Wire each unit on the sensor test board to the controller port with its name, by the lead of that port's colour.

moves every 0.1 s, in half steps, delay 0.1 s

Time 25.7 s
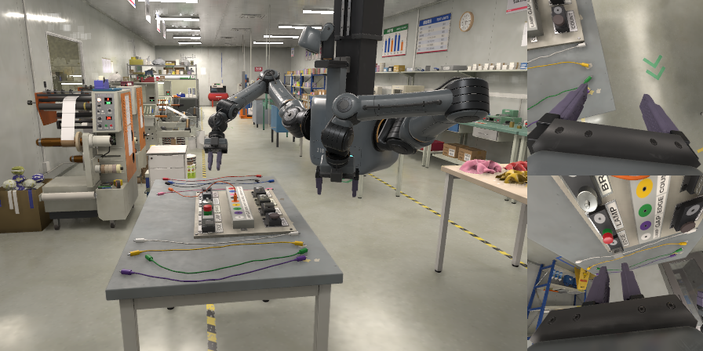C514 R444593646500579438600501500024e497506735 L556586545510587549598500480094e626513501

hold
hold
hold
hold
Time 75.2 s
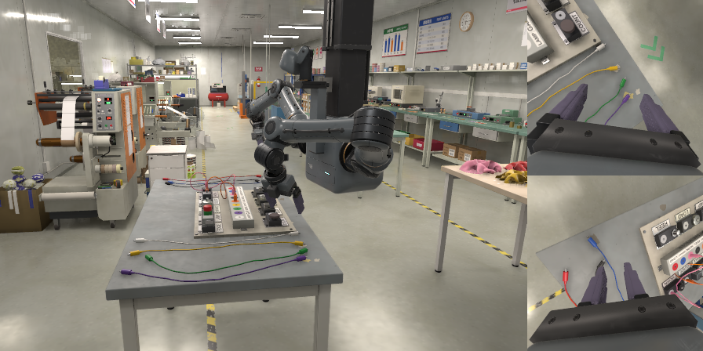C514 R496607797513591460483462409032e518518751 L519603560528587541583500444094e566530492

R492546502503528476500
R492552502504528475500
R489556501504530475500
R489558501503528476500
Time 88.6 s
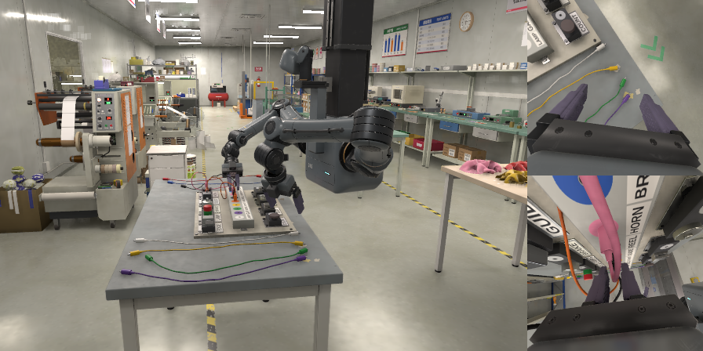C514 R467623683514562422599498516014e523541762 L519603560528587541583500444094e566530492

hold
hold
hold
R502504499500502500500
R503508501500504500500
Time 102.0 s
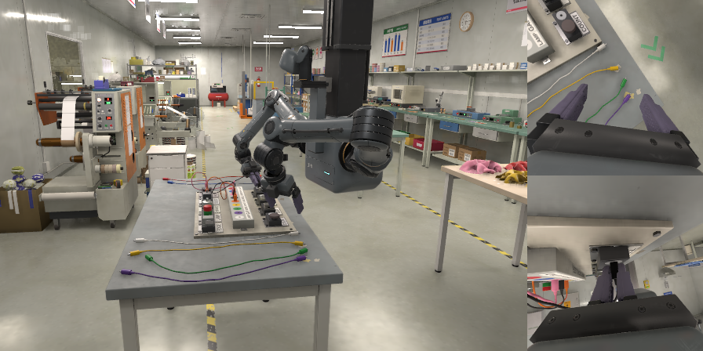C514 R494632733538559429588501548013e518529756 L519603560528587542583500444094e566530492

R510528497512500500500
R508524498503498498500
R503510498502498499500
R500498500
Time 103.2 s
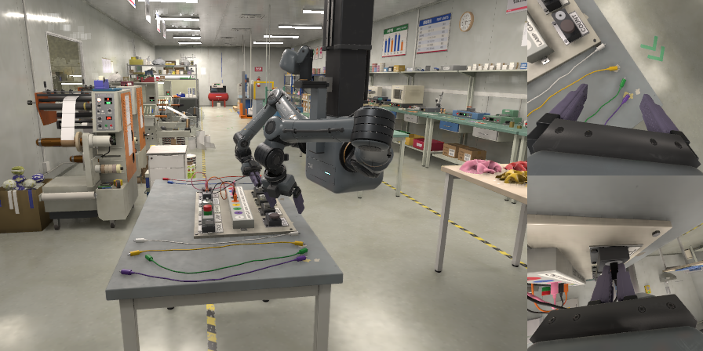C514 R493632733538561431588500548024e518528756 L519603560528587541583500444094e566530492

hold
hold
hold
hold
R497492504500500500509
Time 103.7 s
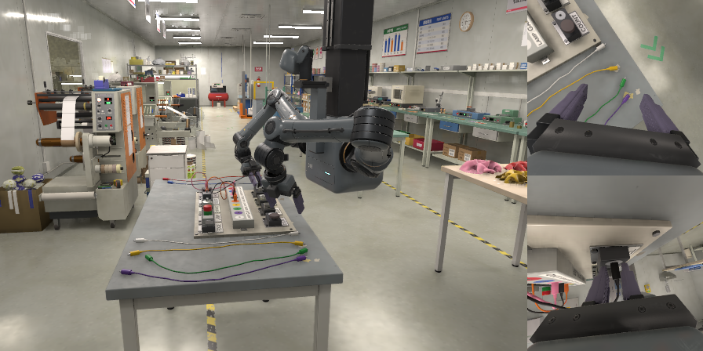C514 R494632733539561431588499548024e518528756 L519603560528587541583500444094e566530492

R494480510
R491462517
R489446522
R487430526502502499500
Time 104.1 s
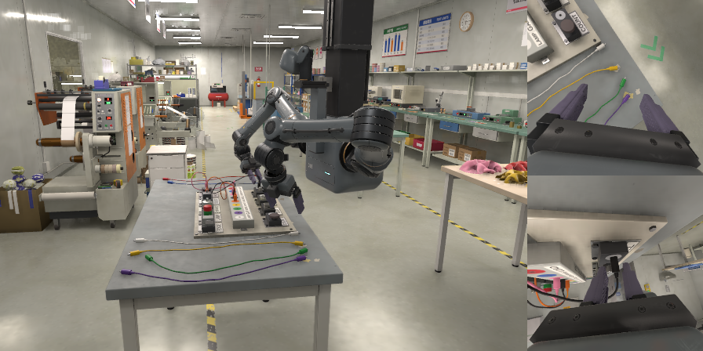C514 R492626736539561431588499548033e516523753 L519603560528587541583500444094e566530492

R487420526506506499500
R491418525515510494500
R497424527522516490500
R501440527525520491500
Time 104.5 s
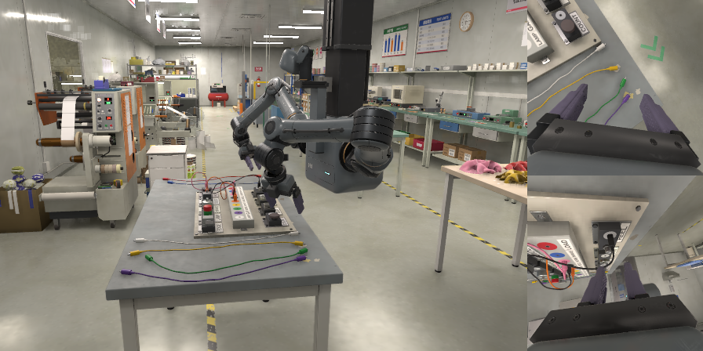C514 R490608742536566434590493542033e518510745 L519603560528587541583500444094e566530492

R507458528527522492500
R511478533528522489500
R511492535526522490500
R511500537527522492500
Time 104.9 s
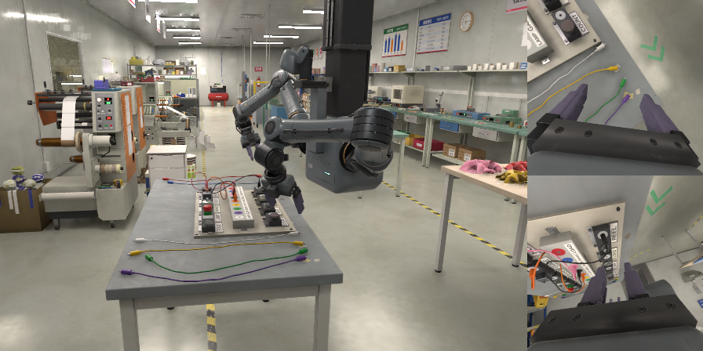C514 R491601749531576443595479523033e525505742 L519603560528587541583500444094e566530492

R512502539529522491500
R515504540528522489500
R512504539528520489500
R512502539528520489500
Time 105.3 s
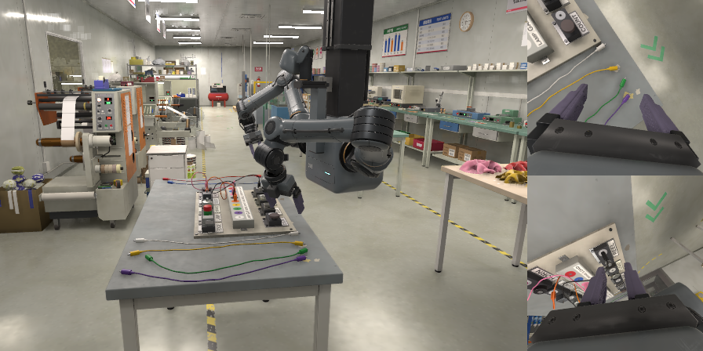C514 R494601757528585456595469501033e530504743 L519603560528587541583500444094e566530492

R512502539529522491500
R515502540529522491500
R515504540529520491500
R514510538529522491500
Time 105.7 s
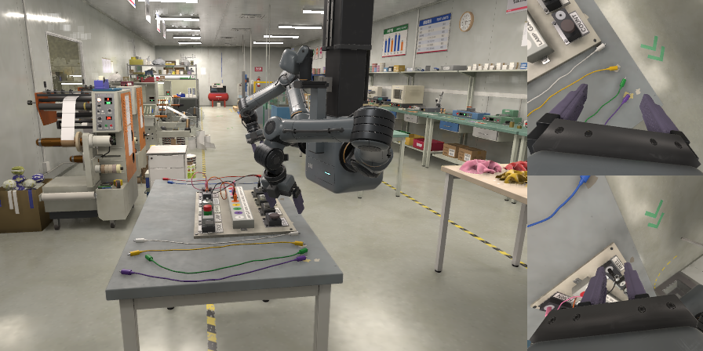C514 R497601766529591471591464478033e533504743 L519603560528587541583500444094e566530492

R514516538526522490500
R515524540526522490500
R515532540529522491500
R515538540529520491500
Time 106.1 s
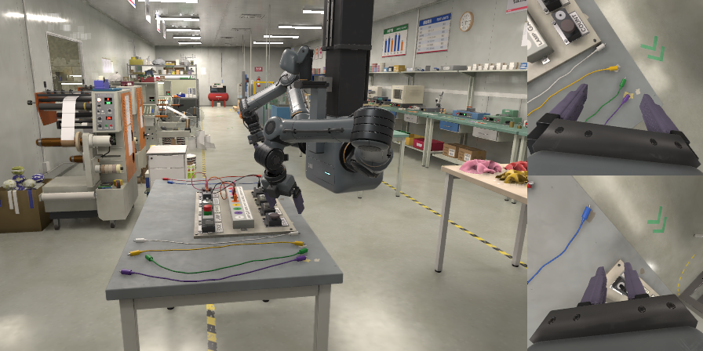C514 R501606775532594485582465455033e534506745 L519603560528587541583500444094e566530492

R515544540528520489500
R515552540529522491500
R515556540529522491500
R517558539529522491500
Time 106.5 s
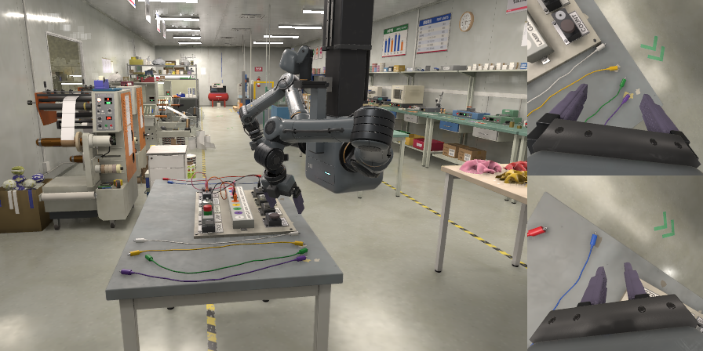C514 R504616784538593500571471435033e530512749 L519603560528587541583500444094e566530492

R516560537529522491500
R515556535529520491500
R515550535528520489500
R512544530529522491500
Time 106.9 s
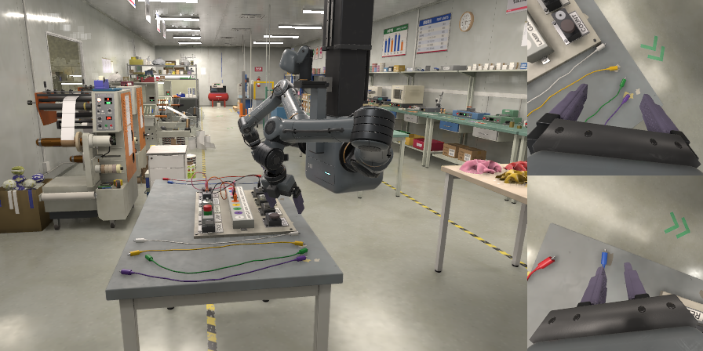C514 R508629792546588513557482420033e523521754 L519603560528587541583500444094e566530492

R511538524529522491500
R510528517526520490500e464532506
R507522512523516492500e462522498
R503516505514510497500
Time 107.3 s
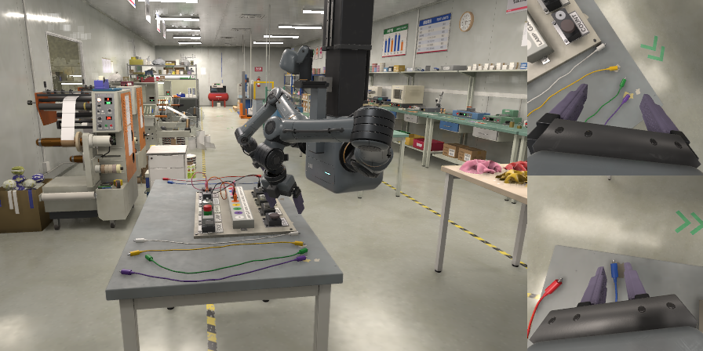C514 R510637797555580522542496409033e515528755 L519603560528587541583500444094e566530492

R501510502506504499500
R500504500502502499500
hold
hold
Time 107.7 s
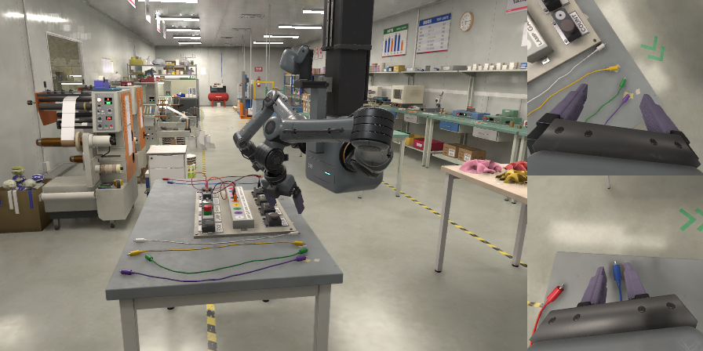C514 R510639797557579524538500408033e514530756 L519603560528587541583500444094e566530492

R499512498
R499526498
R499526498
R500518500
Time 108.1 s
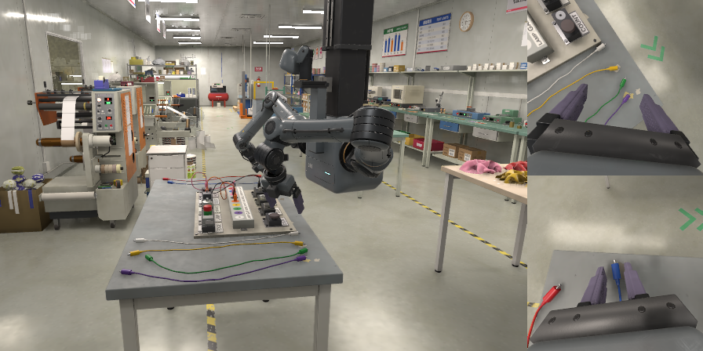C514 R510642797557579524538500408033e513533757 L519603560528587541583500444094e566530492

hold
R500504500
hold
hold
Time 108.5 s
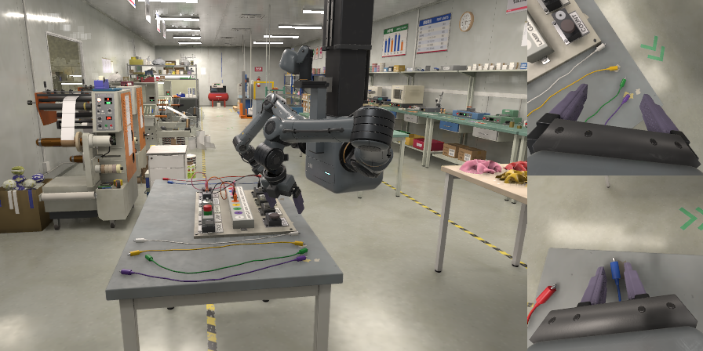C514 R510644797557578524538500408033e513534757 L519603560528587541583500444094e566530492

R500502500500500500467
hold
hold
hold
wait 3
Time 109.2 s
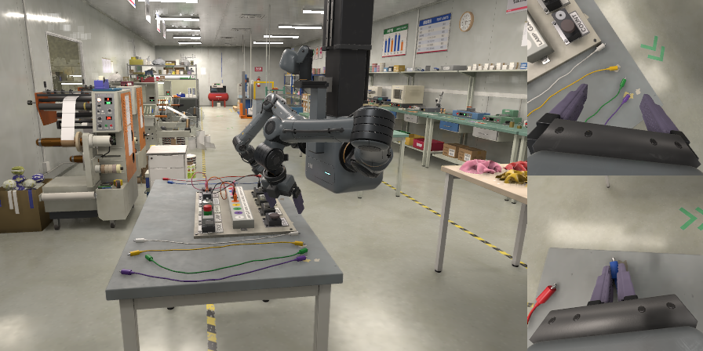C514 R510644797557579524538500408013e513534757 L519603560528587541583500444094e566530492

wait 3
R501496497
R500490496498498501500
R495480491490492503500
R490472485483486503500
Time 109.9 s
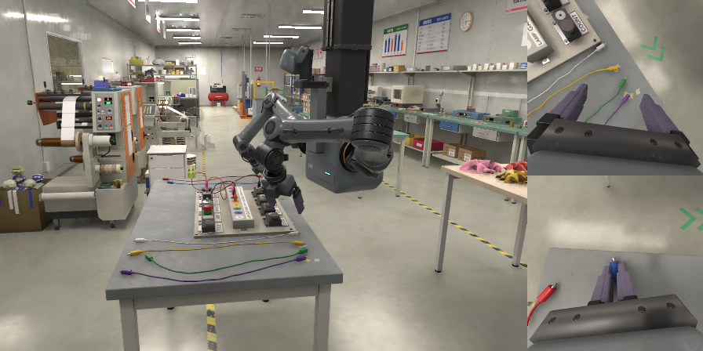C514 R509641796556580523541498409013e514531756 L519603560528587541583500444094e566530492

R483460477477480504500
R479450466472476504500
R476438456471476505500
R470432450471476505500
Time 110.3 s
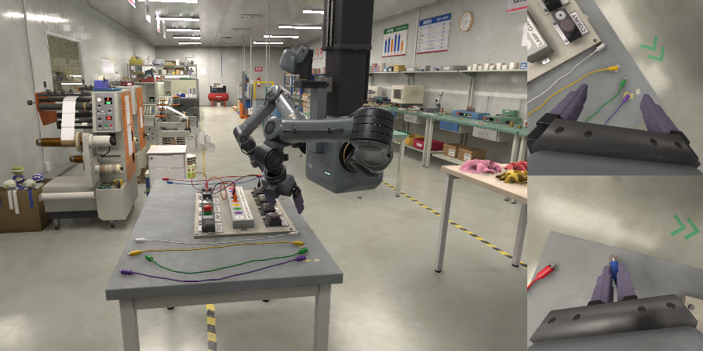C514 R505631789550585516556482419013e519520752 L519603560528587541583500444094e566530492

R468428447471476505500
R467428445470476503500
R467430445470476503500
R469432444471476505500
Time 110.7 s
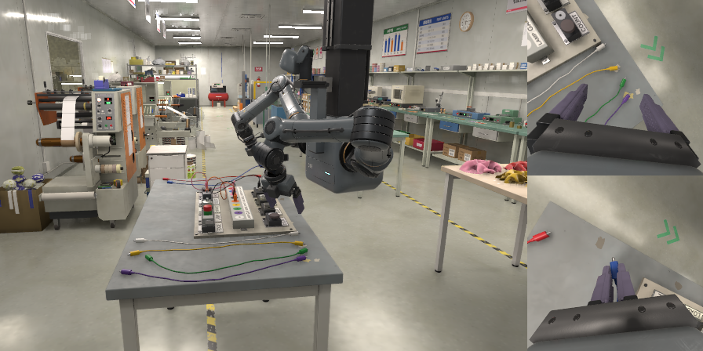C514 R498615777545589505571468437013e523510746 L519603560528587541583500444094e566530492

R468442442469476506500
R469452444471476505500
R467462445471474505500
R469472444470474503500
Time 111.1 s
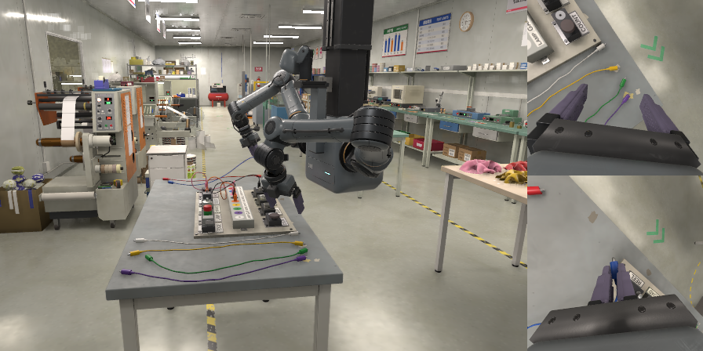C514 R491603764541591493583460461013e524505742 L519603560528587541583500444094e566530492

R469484444470476503500
R469494444471476505500e483498491
R470498446471476505500
R469498444471476505500
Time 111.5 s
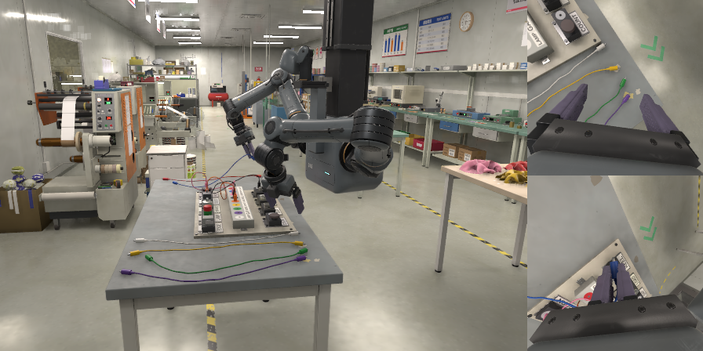C514 R484601752541589481589456487013e520504739 L519603560528587541583500444094e566530492

R469500444471476505500
R471500443471476505500
R472498445471476505500
R470498446471476505500
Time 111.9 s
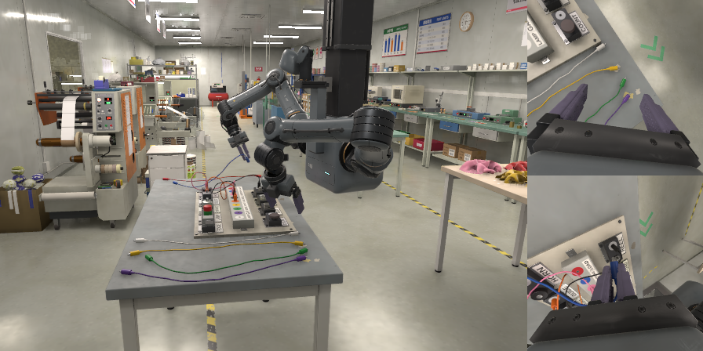C514 R477601739543585469590460514013e514506738 L519603560528587541583500444094e566530492

R470498446471476505500
R470498446471476505500
R472498445472476507500
R472498445472476507500
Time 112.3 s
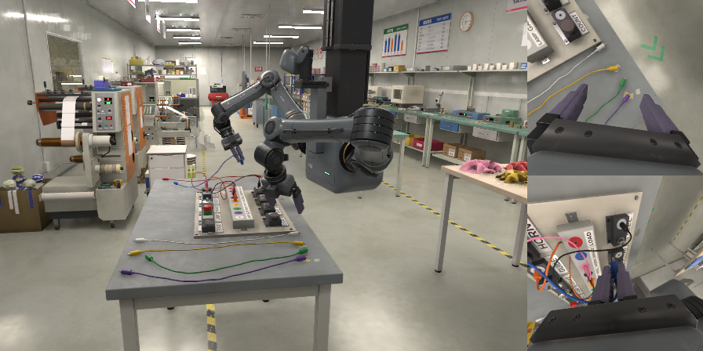C514 R470600727546579459587469539013e507507736 L519603560528587541583500444094e566530492

R471498448469476506500
R472498449471476505500
R476506454471476505500
R480520461471476505500
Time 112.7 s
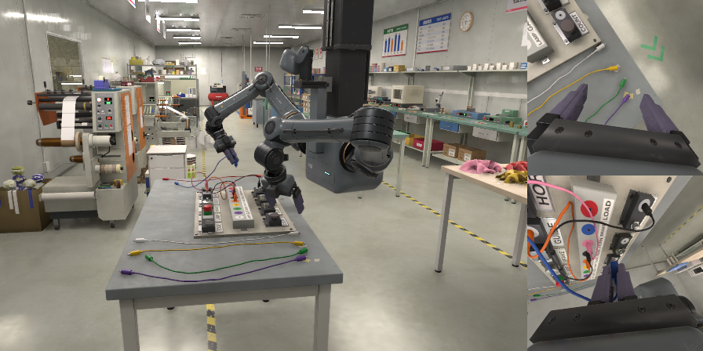C514 R464601716552570452578484560013e498510732 L519603560528587541583500444094e566530492

R486536471471476505500
R491550480473478506500
R496564489481484504500
R498570497490492503500
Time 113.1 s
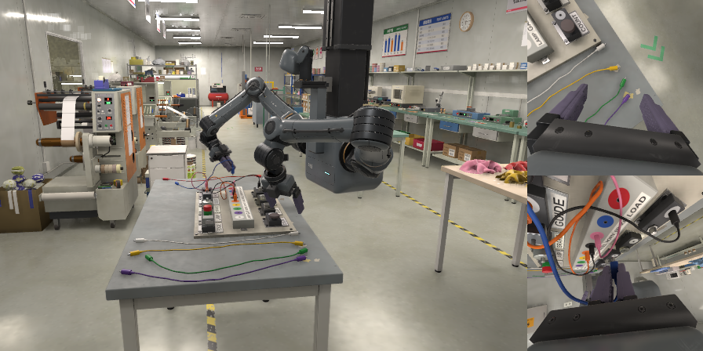C514 R462611711559562448567499574013e489518731 L519603560528587541583500444094e566530492

R500564500
R500554500
R498538501500500500500
R498522501
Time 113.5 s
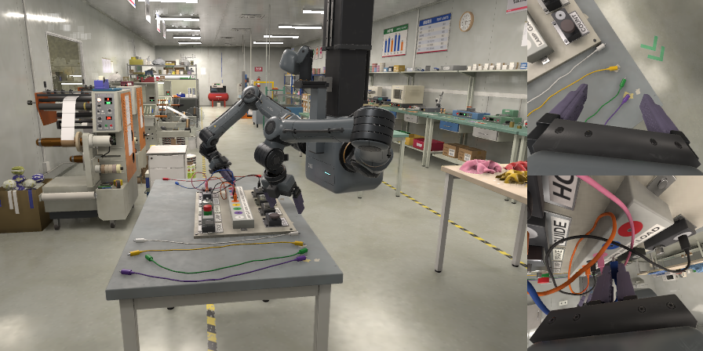C514 R462623711559561447566501575013e486526735 L519603560528587541583500444094e566530492

R500510500
hold
hold
hold
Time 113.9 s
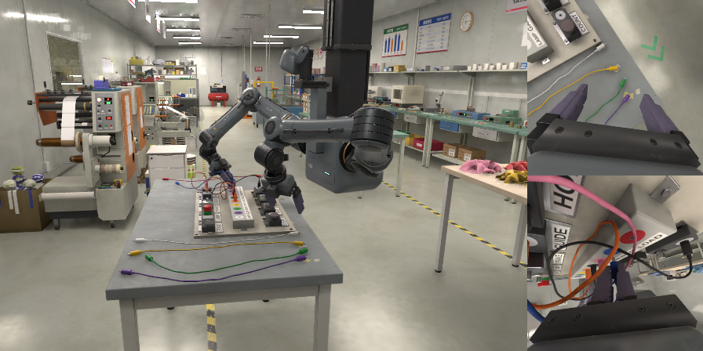C514 R462625711559562448566501575013e486527735 L519603560528587541583500444094e566530492

R500506500499500498500
R501512502
R501514502499500498500
R500512500
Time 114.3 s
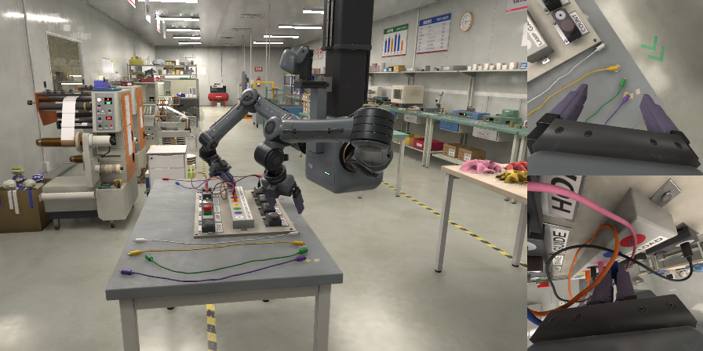C514 R462627711559561447566500575013e485528735 L519603560528587541583500444094e566530492

R500512500
R499512503
R501512502
R504512500503500501500
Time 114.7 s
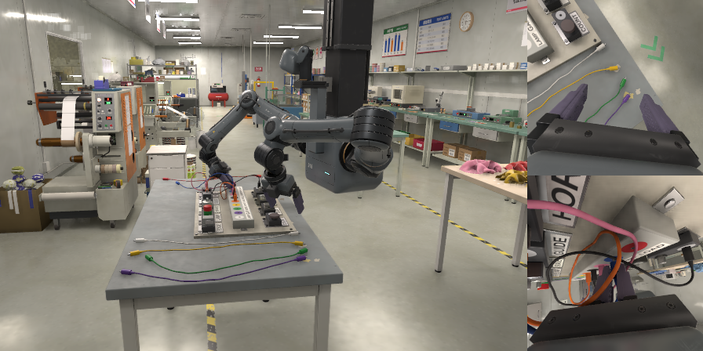C514 R462628711560560447566501575013e484530735 L519603560528587541583500444094e566530492

R507514501
R509516500
R508518502499500498500
R509518504497500495500
